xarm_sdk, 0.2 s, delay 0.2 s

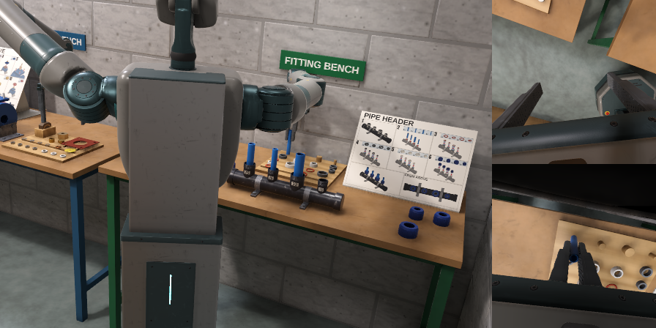R 803 -429 88, 0 0 -100, -42 -91 0, 15. L 569 448 179, 0 0 -100, 0 -100 0, 128. Base. Camera -1213 -61 717, 93 -9 -35, -6 -99 8
right.set_servo_cartesian([803.1, -428.8, 88.3, -179.9, 0.0, -25.1])
right.set_gripper_position(100)
left.set_servo_cartesian([569.0, 448.0, 178.7, 179.9, 0.1, 0.0])
left.set_gripper_position(850)
base.move(0.0, 0.0, 0.0)

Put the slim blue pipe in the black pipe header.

right.set_servo_cartesian([797.9, -429.2, 131.0, -179.9, 0.0, -25.1])
right.set_gripper_position(0)
left.set_servo_cartesian([569.2, 448.1, 178.5, 180.0, 0.1, 0.0])
